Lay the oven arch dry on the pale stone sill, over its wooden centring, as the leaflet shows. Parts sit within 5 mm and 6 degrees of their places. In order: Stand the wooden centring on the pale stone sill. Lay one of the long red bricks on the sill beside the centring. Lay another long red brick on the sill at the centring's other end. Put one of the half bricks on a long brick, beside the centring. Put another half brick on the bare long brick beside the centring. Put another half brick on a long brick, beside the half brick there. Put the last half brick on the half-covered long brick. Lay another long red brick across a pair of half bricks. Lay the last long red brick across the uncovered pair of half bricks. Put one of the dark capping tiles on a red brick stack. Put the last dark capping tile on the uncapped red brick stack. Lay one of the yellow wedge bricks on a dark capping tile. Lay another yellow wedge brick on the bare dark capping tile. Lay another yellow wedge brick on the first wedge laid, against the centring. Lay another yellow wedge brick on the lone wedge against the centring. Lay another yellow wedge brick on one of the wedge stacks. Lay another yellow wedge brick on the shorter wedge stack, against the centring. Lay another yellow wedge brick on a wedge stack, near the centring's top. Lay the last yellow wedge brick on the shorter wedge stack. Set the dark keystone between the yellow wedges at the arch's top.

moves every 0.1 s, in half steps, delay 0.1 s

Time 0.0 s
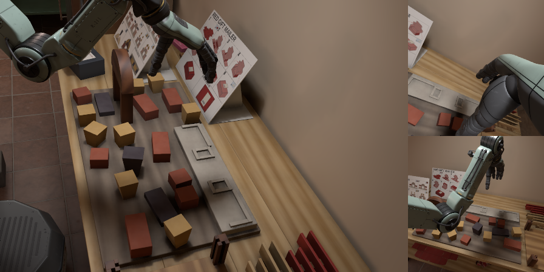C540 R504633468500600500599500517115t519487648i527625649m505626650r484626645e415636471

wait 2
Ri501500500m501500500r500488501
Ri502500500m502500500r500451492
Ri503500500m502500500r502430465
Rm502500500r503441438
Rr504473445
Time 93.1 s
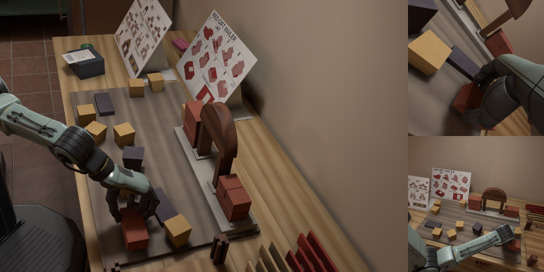C540 R480715417508596474594502534048t520522648i531589650m509589650r487552567e378665466

R500518500
R500514500
hold
hold
hold
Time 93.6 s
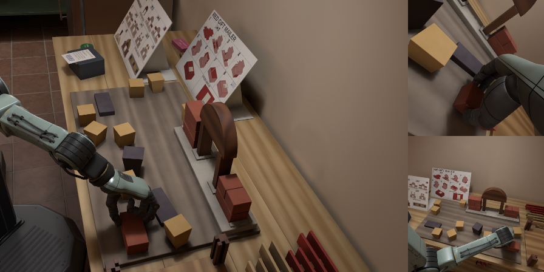C540 R480719417508596474594502534048t520522648i531589650m509589650r487552567e378665466

R499500499t501522496i499489498m499489497
R499502499t500507499i499496499m500496499
Rt500499500i500501500m500501500
hold
Ri500501500m500501500
Rt500501500i500501500m500501500
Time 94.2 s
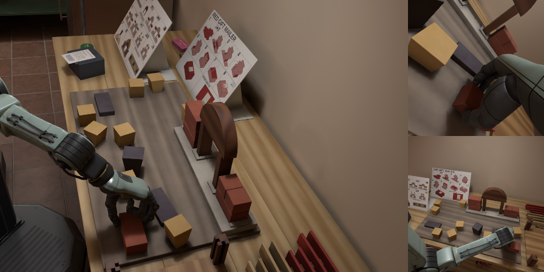C540 R480719417508596474594501534052t520519649i531590650m509590650r487552567e378665466

Rt500498500i500503500m500503500
Rt499495500i500507500m500507500r500498504
Rt499491500i500509500m500509500r500497507
Rt499494500r500497509
Rr500499507
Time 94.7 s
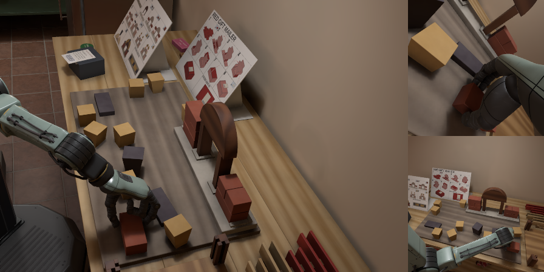C540 R480719417508596474594502534064t520514649i531597650m509597650r487550571e378665466

R500498500r500500505
R500486500t500501500r500500503
R501470499
R503454492499502499500r500500501
R503444483494502497500t500499500i500501500m500502500
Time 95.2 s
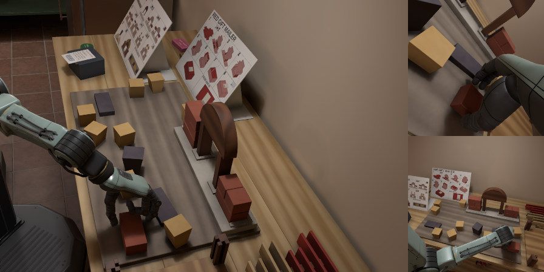C540 R480716417508596474594501534070t519511649i531600650m509600650r487548579e378665466

R506448472493504496500
R508464468493504496500
R506490477494502497500
R503512492
R500514497
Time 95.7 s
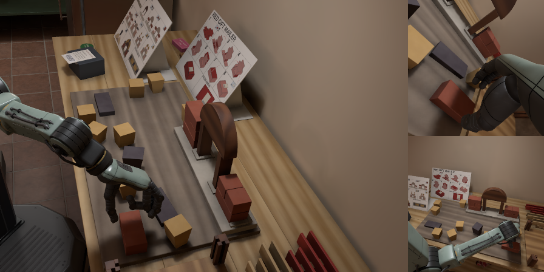C540 R482706411511594468595500531072t519511649i531601650m509602650r487549579e380664464

hold
hold
R501516501
R501534501
R501546501
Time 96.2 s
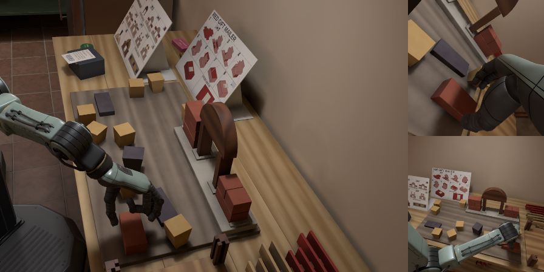C540 R482709410511594468595500531072t519511649i531601650m509602650r487549579e379664464

R500550500t500502500i500498500m499498500
R499544501t500505500i500494500m499495500
R499532501m500495500
R499516501t500505500i500495500m500495500
Rt500504500i500495500m500495500
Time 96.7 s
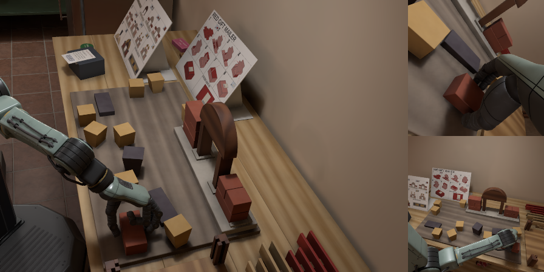C540 R482720410510594468595500531064t519514649i531596650m508598650r487549579e379664465

Rt500504500i500495500m500495500
Rt500504500i500495500m500495500
Rt500504500i500495500m500495500
Rt500504500i500501500m500495500
R500500500t500504500i499498500m500498499
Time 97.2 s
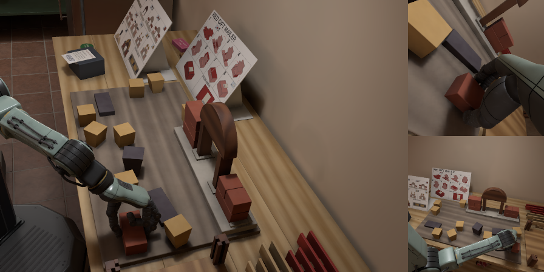C540 R482721410511594468595500531052t519520649i531591650m508590650r487549579e379664465

Rt501515498i499493499m500493498r500500497
R500496500t502525495i499487498m500488496r500500496
R500480500t502527494i499486498m500487496
R503458500t502528493i499484497m499485496r500500497
R514430503r500500497
R528412509m499485496r500500497
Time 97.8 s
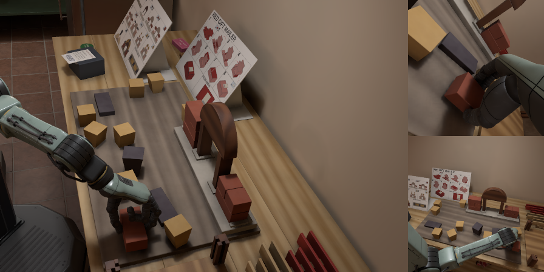C540 R482715410510594468595500531048t520522649i531590650m508590650r487549575e379664465

R551416515r500501497
R573430521r500501497
R587444527500498500500
R594456528r500501497
R596464530500498500500
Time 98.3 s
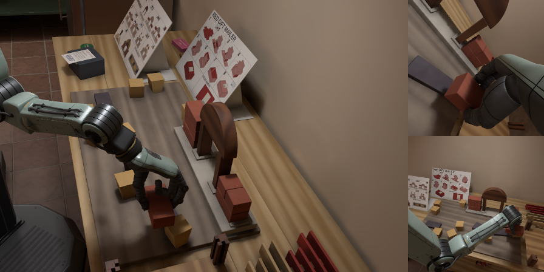C540 R500697416511594468595500532048t520522649i531589650m508589650r487550570e391662460

R596468530
R597472531500498497500r499501499
R599474532
R599476532501498499500
R597482534
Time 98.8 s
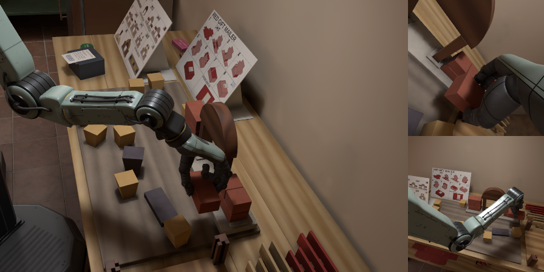C540 R528690424511594468594501533048t520522649i531590650m508589650r486551568e413653456

R589492539500498497500
R577502542
R555508533499498499500
R532508524
R513504513
